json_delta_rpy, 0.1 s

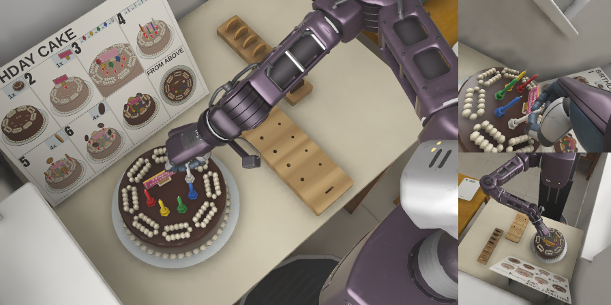R 431 34 158, 6 5 -100, 51 86 7, 0, tips 14 30 90, 16 46 92, 5 36 57, -8 34 51, -18 34 46. Base. Camera 140 213 991, 28 -28 -92, -72 -70 -1

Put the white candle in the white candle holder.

{"arm": {"position": {"x": 0.1, "y": 0.0, "z": -0.4}}}
